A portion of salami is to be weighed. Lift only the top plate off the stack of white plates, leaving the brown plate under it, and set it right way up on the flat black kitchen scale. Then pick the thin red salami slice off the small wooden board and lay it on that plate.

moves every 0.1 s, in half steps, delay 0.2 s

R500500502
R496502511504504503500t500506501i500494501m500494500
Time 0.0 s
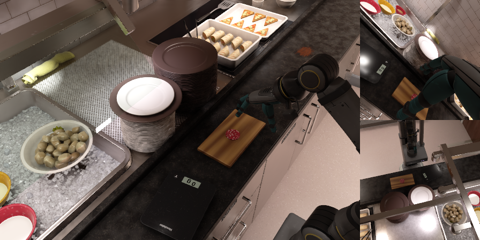C545 R543650399500600500421500561080t513490603i518589604m503590605e608652342

R488504526509512504500t500511501i500489501m500488500
R478506544517520508500t500511501i500488501m500488500
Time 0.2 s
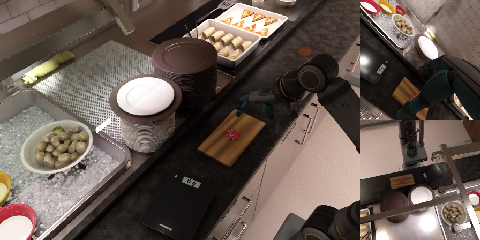C545 R543650400500600501421499562080t513491604i518587605m503588605e608652342

R471510559524526511500t500512500i500489500m500488500
R469510569529528516500t500511500i500489500m500488500
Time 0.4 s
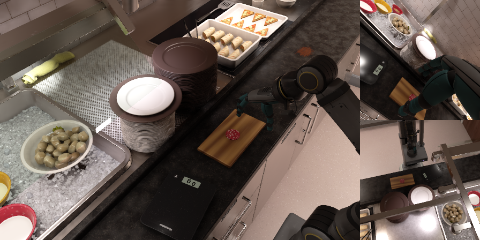C545 R541651403498600505425495566067t513499605i518578606m503579605e607652341

R468512573533528517500t500512500i500490500m500488500
R468510575535526518500t500512500i500489500m500489500
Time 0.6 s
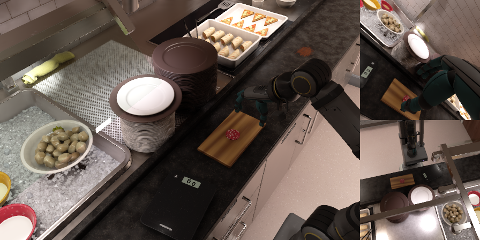C545 R538652409495599513431487571054t513506605i518572606m503573605e607652340

R466510575537522520500t500506500i500497500m500498500
R467508569533518519500t501520496i500488498m500494499
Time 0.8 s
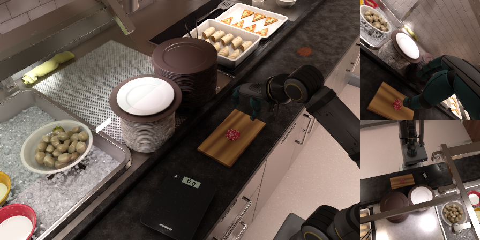C545 R536653415491597523438476574040t513513605i518566606m503565605e606653339

R472508557529512516500t500501500i500497500m500497500
R479506541520506510500t500506499i500493499m500496499
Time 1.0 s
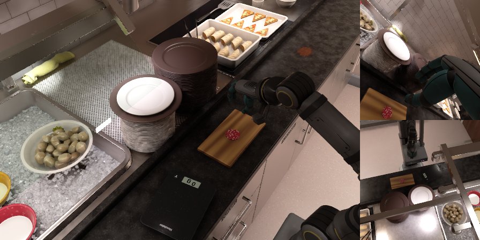C545 R533653422487593534444465575032t513518604i518562605m503564605e605653338

Rt500494501i500503500m500499500
hold
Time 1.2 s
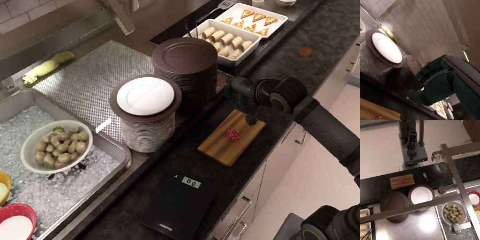C545 R530654426485590541447458574026t513521604i518559605m503561605e604653337

R499500504
hold
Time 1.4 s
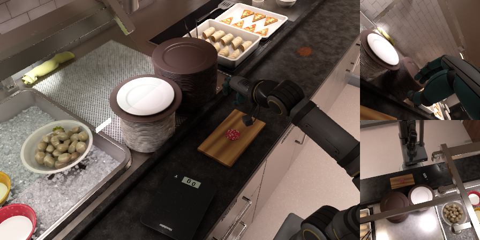C545 R530654427484589542447456573028t513520604i518560605m503561605e603653337

hold
hold
hold
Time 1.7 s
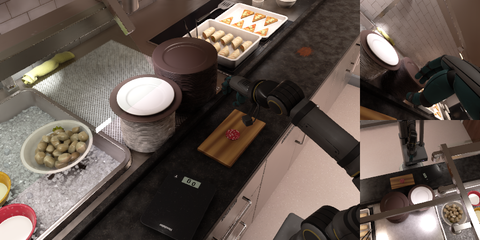C545 R530654427484589542447456573030t513518604i518561605m503561605e603653337

R499500504
hold
hold
R499500504
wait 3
R499498506502502502500
R497494522505504505500
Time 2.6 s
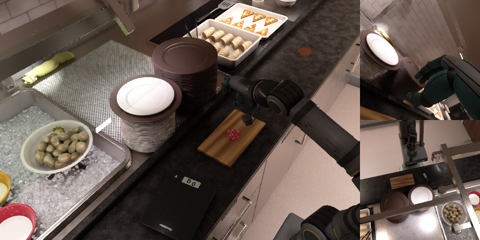C545 R530654427484589542447456573030t513518604i518561605m503561605e603652337

R494486550512508511500e488492516
R489474583521510517500e481488533
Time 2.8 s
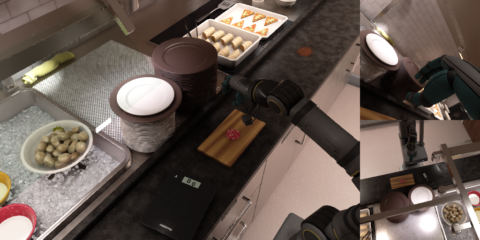C545 R530654428484589543448455573030t513518604i518561605m503561605e603652337

R480466612532510523500e474484546
R469460628541506529500e465482558
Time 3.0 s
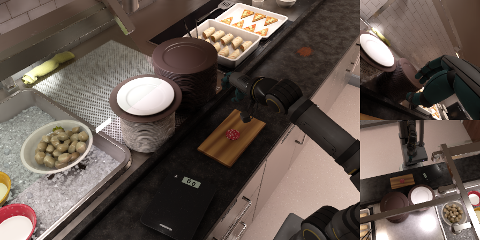C545 R529652434481586548453449572030t513518604i518561605m503561605e602651340

R456464632545496530500e459482567
R438474622545482530500e455486576
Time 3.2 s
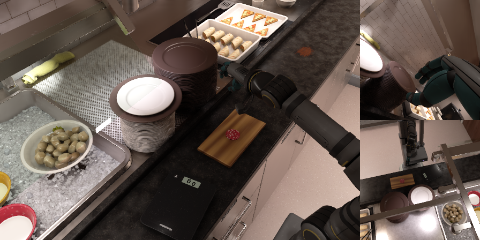C545 R527648445476578558459438567030t513518604i518561605m503561605e599650344

R423496604540466525500e450492581
R408526577531450519500
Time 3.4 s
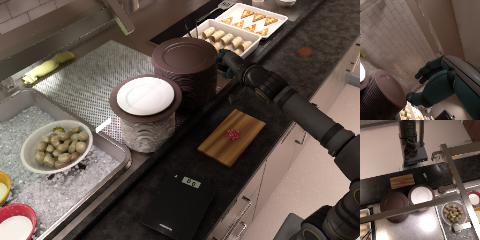C545 R522645456468568566463427557030t513518604i518561605m503561605e595648351

R404560547516436510500
R410588522504430503500
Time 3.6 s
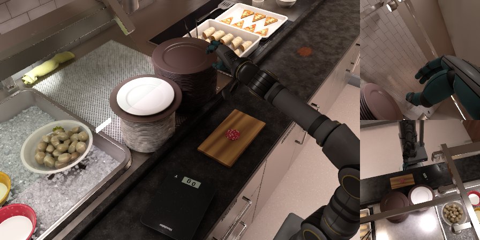C545 R514646464456558568461419544030t513518604i518561605m504561605e591648358

R423608498491430496500
R440614483482438490500
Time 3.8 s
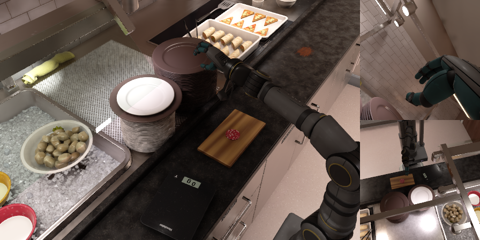C545 R506652466442556560455417534030t513518604i518561605m504561605e587649365

R462604476478448487500
R478582479480462488500
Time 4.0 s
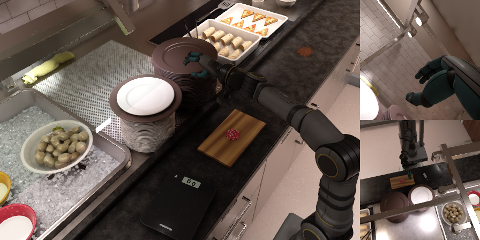C545 R499662464434560545447420527030t513518604i518561605m503561605e584650370

R489552485487476493500
R495524493493488496500
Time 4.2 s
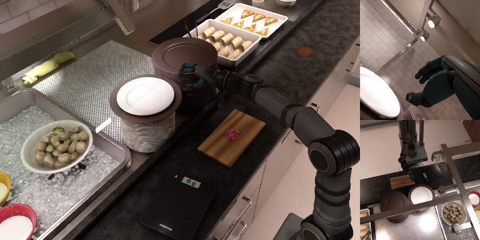C545 R497670462431565532440424525030t513518604i518561605m503561605e582651374

hold
hold
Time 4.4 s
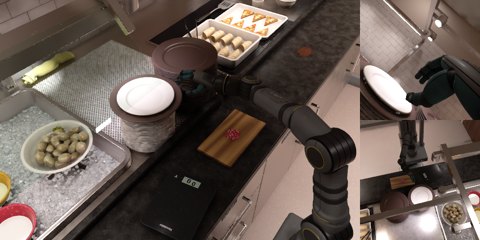C545 R496673461431567527438425524030t513518604i518561605m503561605e581651375

hold
hold
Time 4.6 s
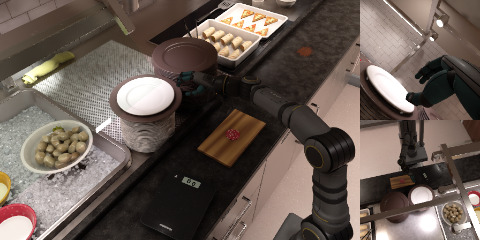C545 R496673461431567527438426524030t513518604i518561605m503561605e581651375

hold
hold
R500498500
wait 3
R493518503496502501500
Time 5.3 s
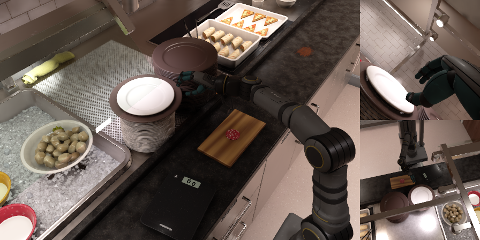C545 R496673461431567527438426524030t513518604i518561605m503561605e581651375

R486538507491502502500
R475554513487500503500
R468560518487500505500
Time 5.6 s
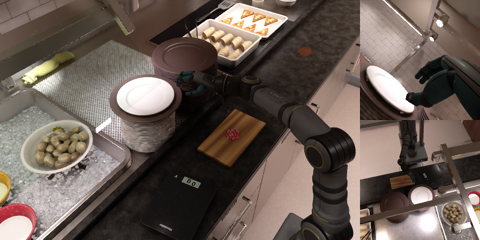C545 R496674461430567526438426525030t513518604i518561605m503561605e581652376

R461552520485500505500
R457540522487500505500
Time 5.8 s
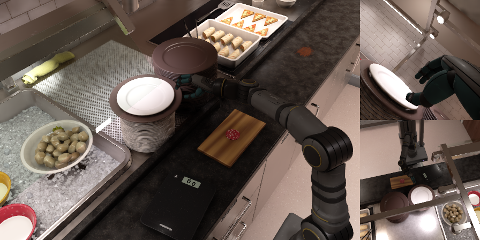C545 R494679462430567524439426528030t513518604i518561605m503561605e579653379

R455526521491500504500
R455518521
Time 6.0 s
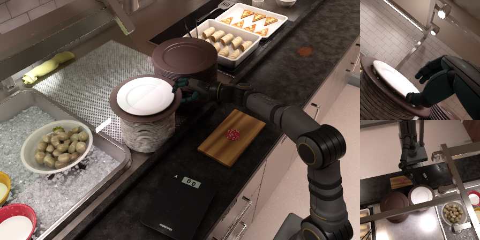C545 R490684463429567521440426532030t513518604i518561605m503561605e576655382

R457514518
R462512516
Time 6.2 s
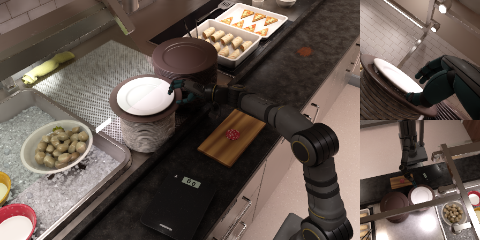C545 R486686465428567519441427533030t513518604i518561605m503561605e574657385

R467510513
R468510514
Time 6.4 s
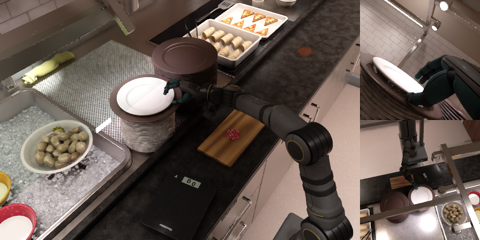C545 R483687466428567519441427534031t513518604i518561605m503561605e572658387

R469506512
R471504512
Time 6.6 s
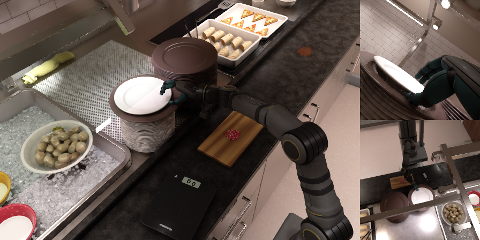C545 R480688468428566519441427534031t513517604i518561605m503561605e570660389

R473502511t500501500
R475500511i500499500m500498500
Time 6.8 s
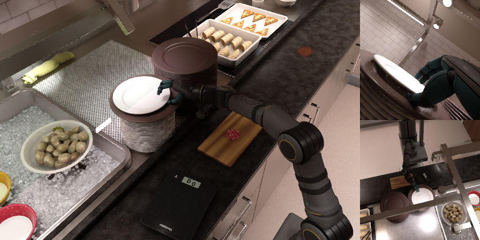C545 R477689469428567519441427534031t513517604i518561605m503561605e569661390

R485500505501502506500t500505500m500499500
R496500501504502511500t501516497i500492499m500496499
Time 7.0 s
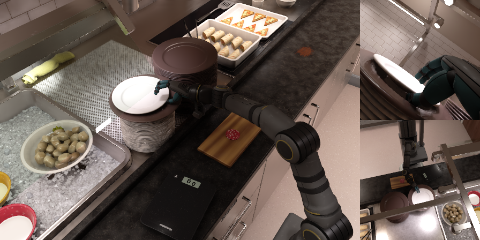C545 R475689470428567519441427534031t513517604i518561605m503560605e568662391

R505502497505502515500t502527491i499485496m500493497
R509500496507502516500t503529489i499483495m500491497
